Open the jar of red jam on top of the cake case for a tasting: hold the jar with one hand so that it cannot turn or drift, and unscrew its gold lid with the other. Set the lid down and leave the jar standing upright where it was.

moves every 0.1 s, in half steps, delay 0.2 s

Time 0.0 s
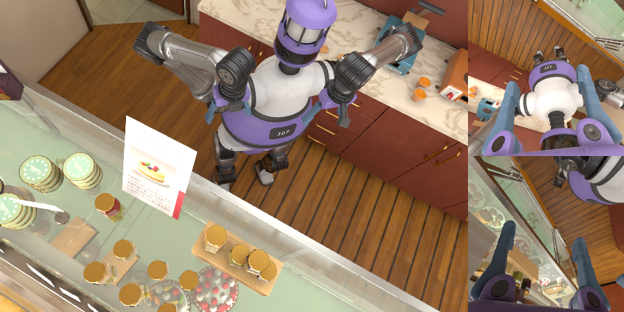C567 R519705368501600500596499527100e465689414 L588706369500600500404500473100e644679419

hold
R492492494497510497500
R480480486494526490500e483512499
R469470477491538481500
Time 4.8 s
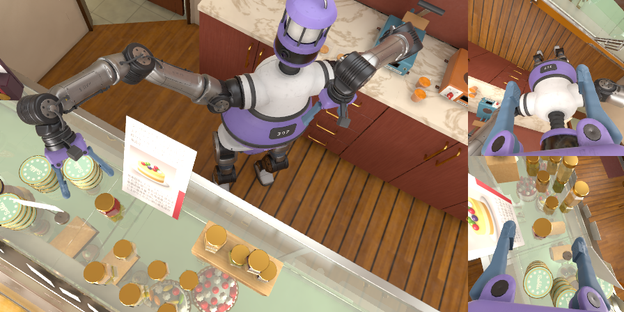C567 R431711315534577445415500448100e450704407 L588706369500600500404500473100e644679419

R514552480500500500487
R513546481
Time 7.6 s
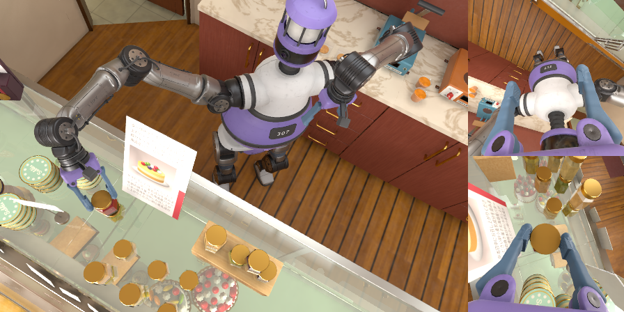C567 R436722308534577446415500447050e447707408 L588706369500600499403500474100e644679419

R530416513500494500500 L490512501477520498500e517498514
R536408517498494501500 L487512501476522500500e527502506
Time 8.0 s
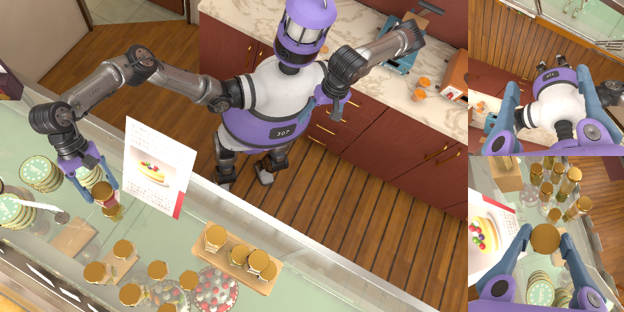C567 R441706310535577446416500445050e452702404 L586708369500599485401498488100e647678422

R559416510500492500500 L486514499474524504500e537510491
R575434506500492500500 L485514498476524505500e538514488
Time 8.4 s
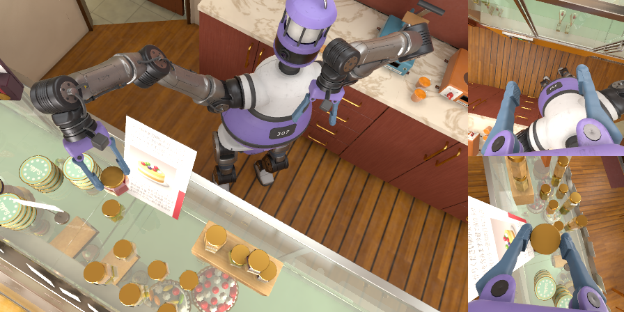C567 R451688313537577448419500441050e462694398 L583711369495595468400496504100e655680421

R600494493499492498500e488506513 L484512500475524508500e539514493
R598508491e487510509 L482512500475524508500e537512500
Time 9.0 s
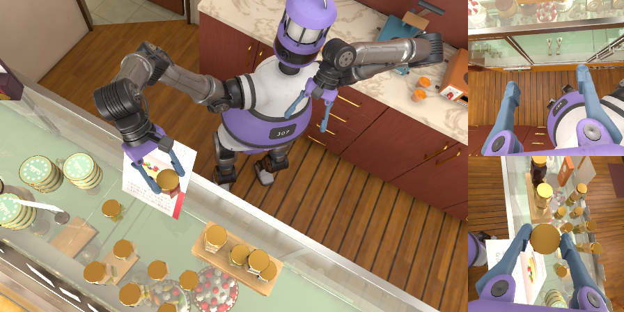C567 R486685310541577451424500435050e462693400 L577715369474580445406493534100e667684419

R591538519500500497500e486508515 L481512503478524514500
R584540535500504497500e482514519 L481512506478524514500
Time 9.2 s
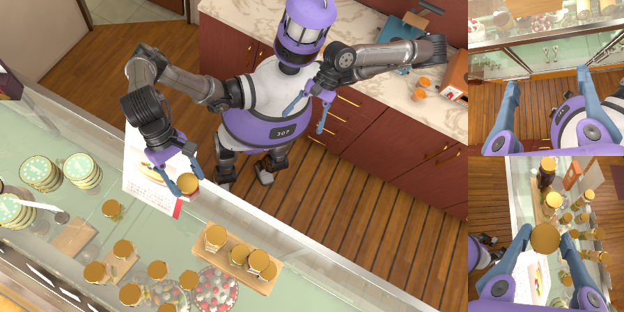C567 R494687310541577451424499435050e461694399 L575716369467575442409492541100e671686419

R577542549499508498500e484510530 L478512506481524514500
R565542563500510500500 L477512507481524514500
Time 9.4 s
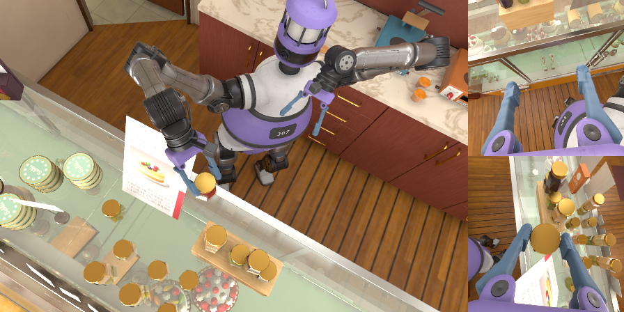C567 R507693313541577451424500435050e460695401 L572718369456566439415492553100e674688419

R553542573500512500500 L477512507480524517500
R541542584502514499500e474520544 L477512507480524517500
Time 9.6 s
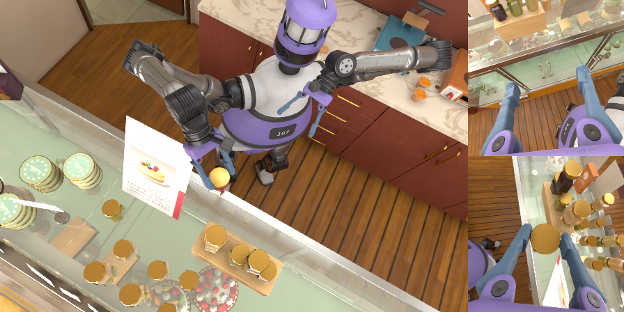C567 R516698319539576449421499438050e458696405 L570719370447558439421491561100e678690418

R532540589502516499500e475524541 L474514507480524517500
R524538591502516499500 L470514508482524519500
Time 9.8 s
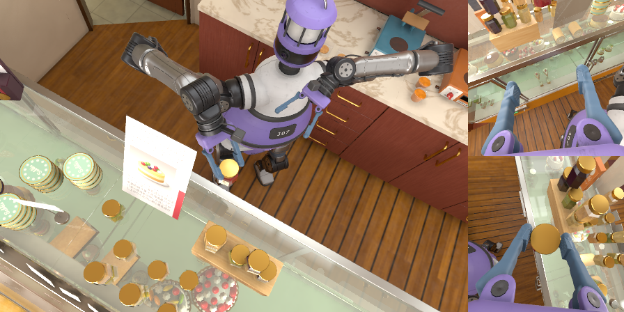C567 R520701325538576447419499441050e456696411 L568720370440552439426491567100e680692417

R521538594500516500500 L469516514483524520500
R519536592501518502500e486520542 L465518517483524517500
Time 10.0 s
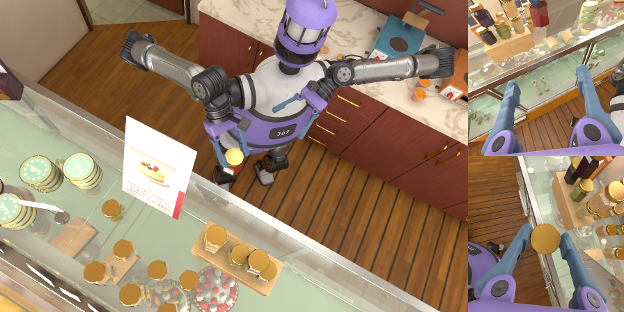C567 R525707337534576445415500448050e453699415 L564722371429541443435492575100e682694416

R518534588503518500500e489518533 L459518520482524516500
R515532578503514500500 L453518520485522516500
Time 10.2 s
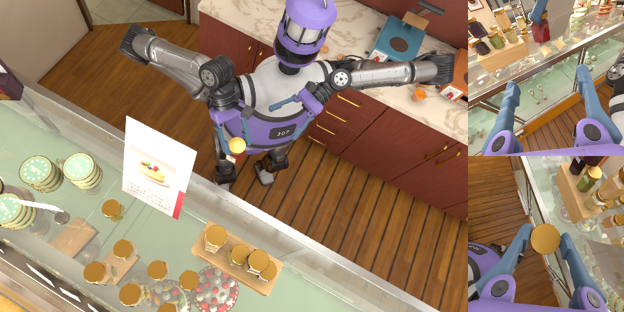C567 R527711348530576442412499453050e452701422 L561724373421532447443493582100e683697413

R514528570503512500500e496510532 L453516522486520515500
R511522562500510500500e493512514 L460512521486516512500
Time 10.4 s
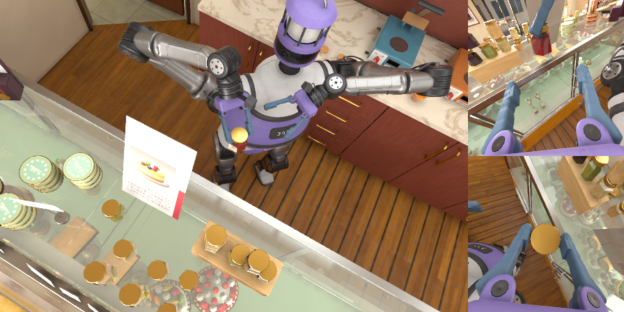C567 R529714355527576441409500458050e451703426 L557726375416526452449495586100e683702405

R510518547500508500500e496508511 L469512516488512511500
R506512534502506499500 L476510513491508508500
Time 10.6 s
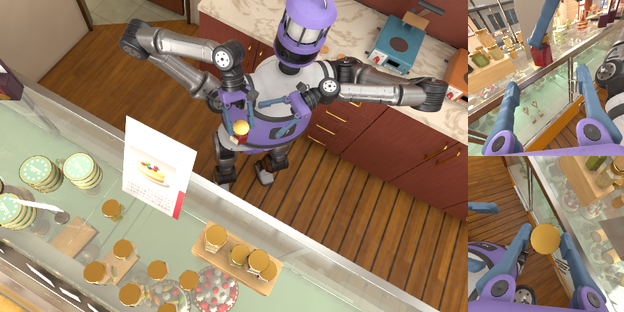C567 R530718365523576440407500464050e451704430 L551728378411517458457497590100e680708396

R504506523503504500500 L485506508495506504500
R502502511 L493502504498504504500
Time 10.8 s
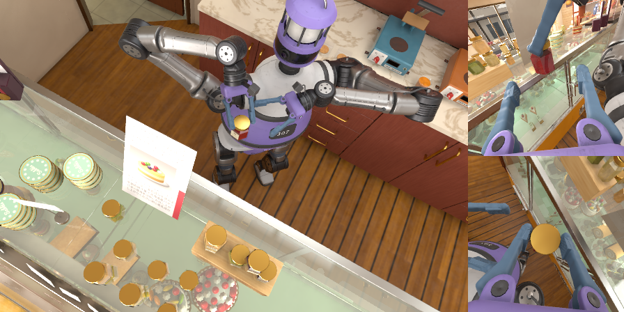C567 R531720370521576439406500467050e450706432 L547729380409513461461499592100e678714390

R503500503500500500500
L500500500500500500500
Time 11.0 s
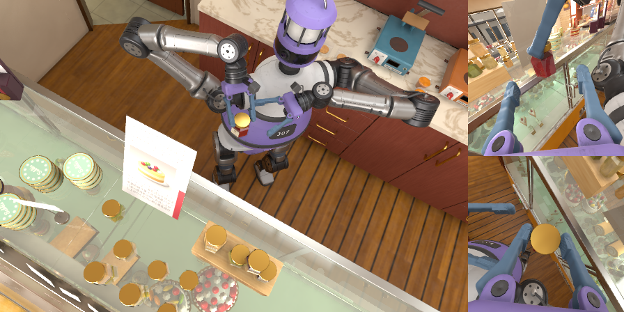C567 R532721372521577439405500468050e450706433 L546730380408511463463500593100e676717387

hold
hold
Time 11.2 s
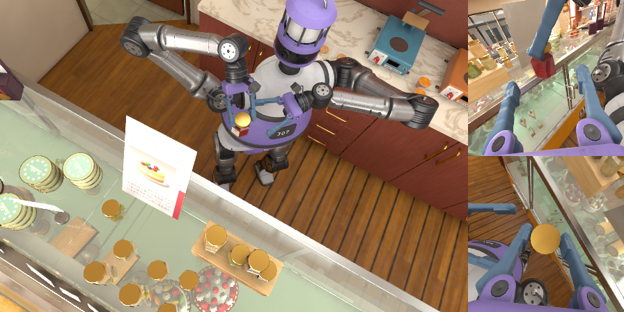C567 R532721372521577439405500468050e450706434 L546730380408510463463500593100e676718386

hold
hold
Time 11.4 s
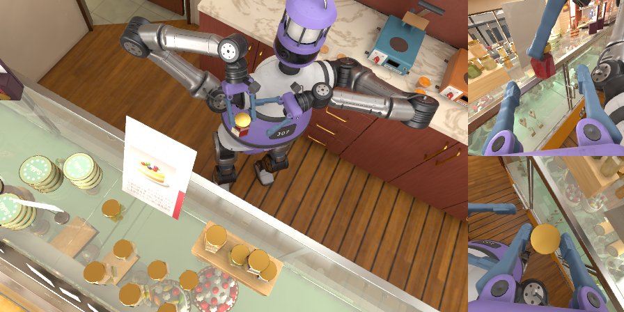C567 R532721372521577439405500468050e451706434 L546730380408510463463500593100e676718386

L482502492500500500494
L461504483500500500488
L452506478e452498478
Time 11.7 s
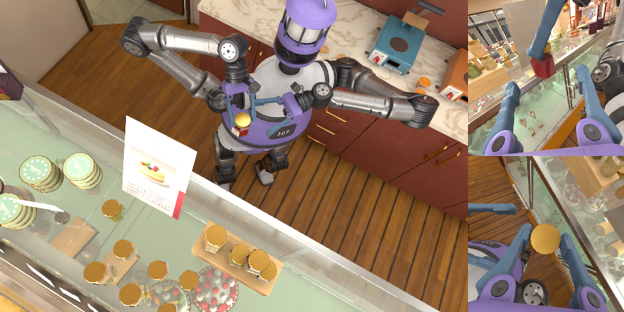C567 R532721372521577439405500468050e451706434 L546730380408510463463500593100e676718387

L452506478500500500491
L457506482
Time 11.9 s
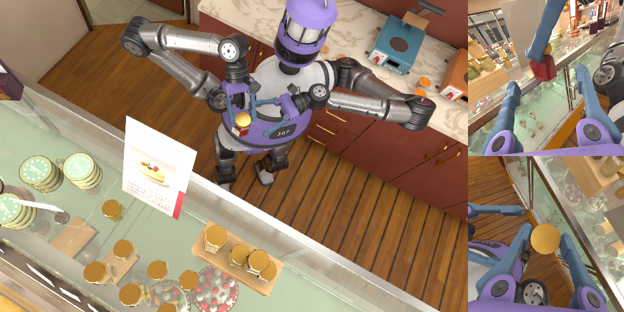C567 R532721372521577439405500468050e451706434 L543730379408510463463500593098e671718384

L464504483
L471504488
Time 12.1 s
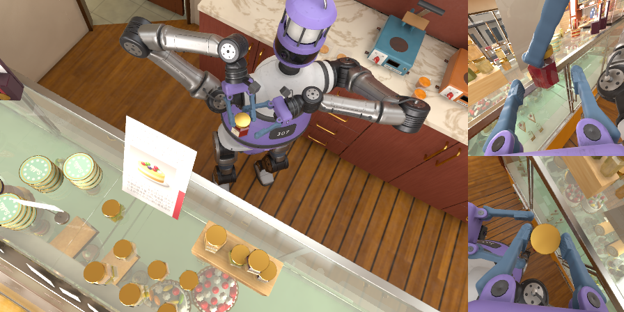C567 R532721372521577439405500468050e451706434 L538730377408510463463500593084e666718382

L476504491
L484502490
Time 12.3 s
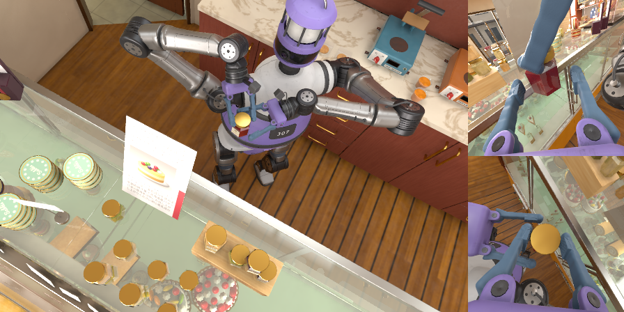C567 R532721372521577439405500468050e451706434 L532731374408510463463500593082e662719380

L489500494
hold
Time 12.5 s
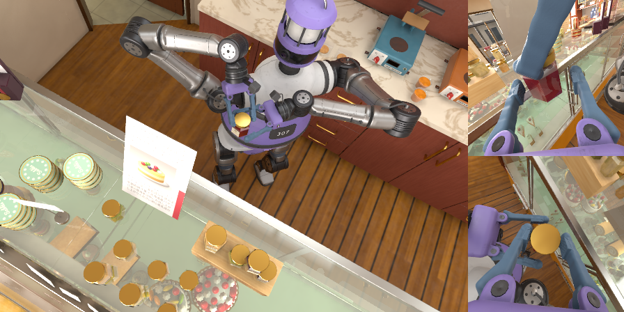C567 R532721372521577439405500468050e451706434 L530732373408510463463500593082e659719379

hold
L501500502500500500460
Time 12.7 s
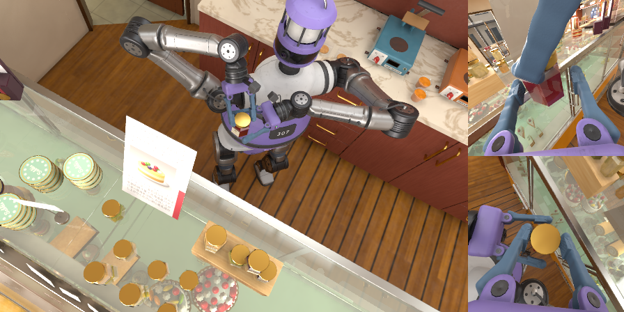C567 R532721372521577439405500468050e451706434 L528732372408510463463500593082e658719378

L500500500500500500460
L500500500500500500460
hold
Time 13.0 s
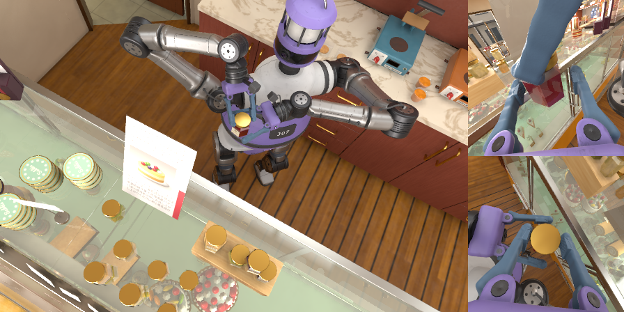C567 R532721372521577439405500468050e451706434 L528732372408510463463500593082e658719378

hold
L500500500500500500460
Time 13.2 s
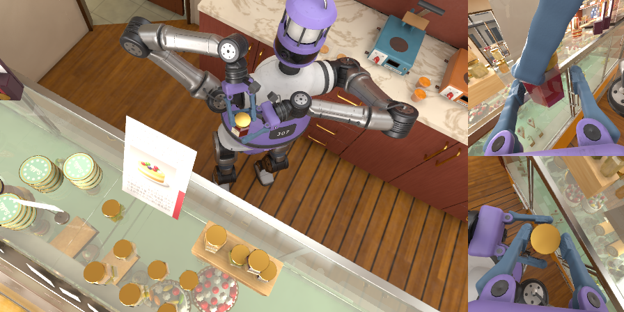C567 R532721372521577439405500468050e451706434 L528732372408510463463500593076e658719378

L500500500500500500490
L500500500500500500490
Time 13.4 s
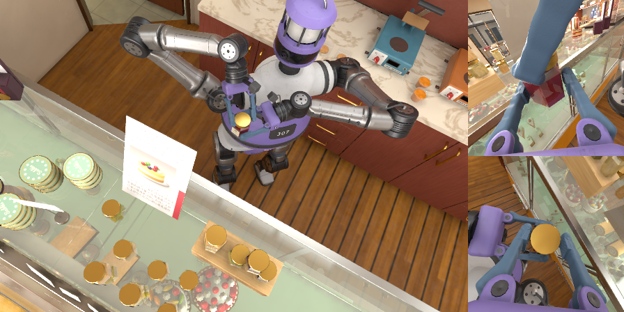C567 R532721372521577439405500468050e451706434 L528732372408510463463500593055e658719378

L500500500500500500490
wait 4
R501498502500488500500
R501498502500476500500
R501500502500464500500
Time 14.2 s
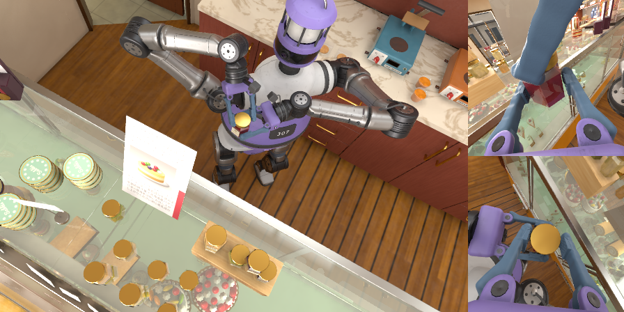C567 R532721372521577439405500468050e451706434 L528732372408510463463500593055e658719378

R503498503500454500500
R501498504500448500500
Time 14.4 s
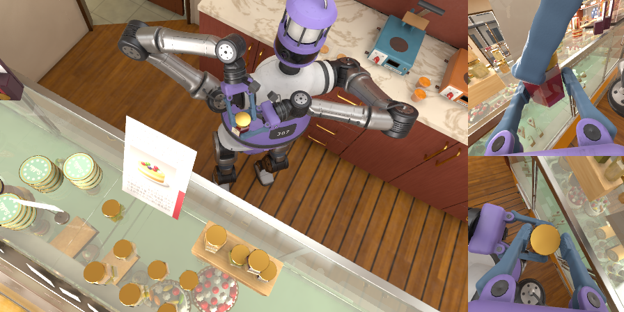C567 R532721372526577441408500460049e448708431 L528732372408510463462500593055e657719378

R502498506500444500500
R503498503500444500500
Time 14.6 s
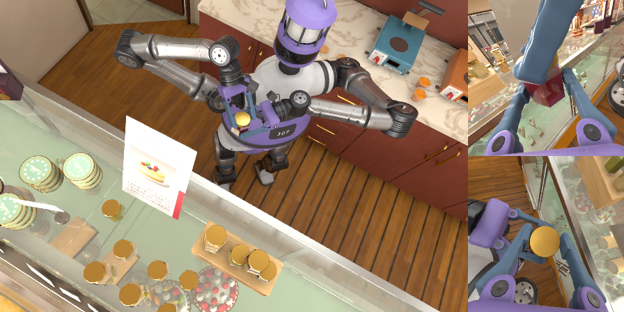C567 R533721372535576446416500446049e444712425 L528732373408510462462501593055e657719378

R504498505501444502500 L500500503
R502498506501444502500
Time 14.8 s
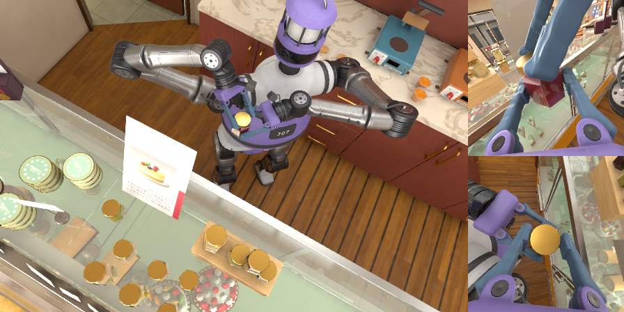C567 R533721372545576454428500430050e441717418 L528732372408510462462500592055e657719378

R502498506500444500500
R503498503500444500500
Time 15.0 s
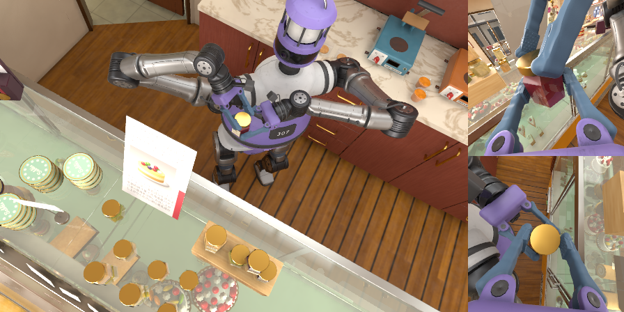C567 R533720373553577464444500417050e439721412 L528732372408510461461500592055e657719378

R503498503500444500500
R503498503500446500500
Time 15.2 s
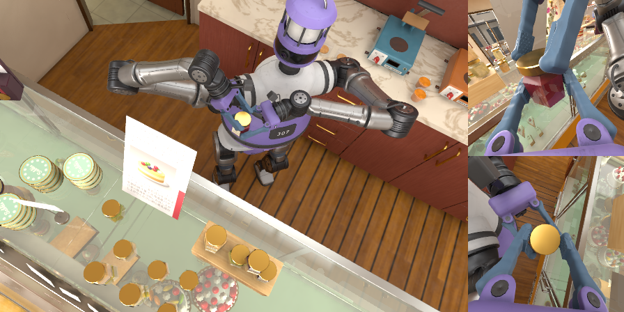C567 R533720373560577476462500407050e438724407 L528732372408510462462500593055e657719378

R501498504500448500500
R500498506500448500500
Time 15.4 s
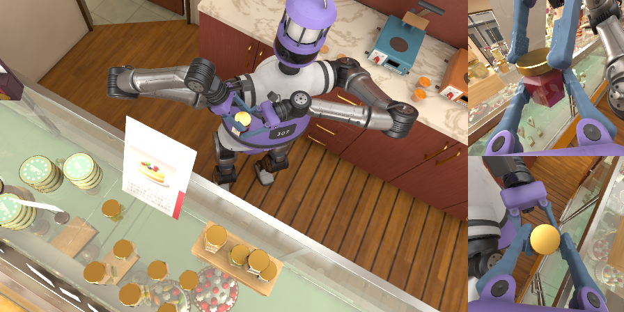C567 R533720373563577490483500401050e438725403 L528732372408510463463500593055e658719378

R500498506500448500500
R501498504500448500500
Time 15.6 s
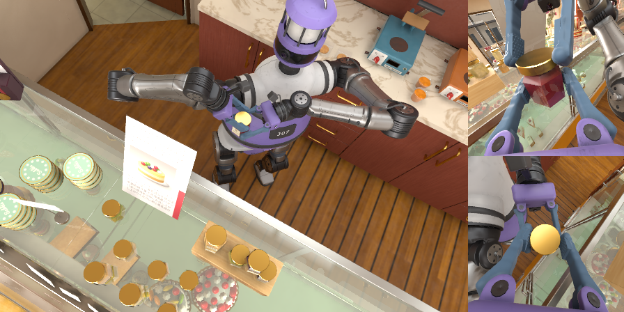C567 R533720374564577503503501400050e439724400 L528732372408510463463500593055e658719378

R501498504500448500500
R500498506500448500500
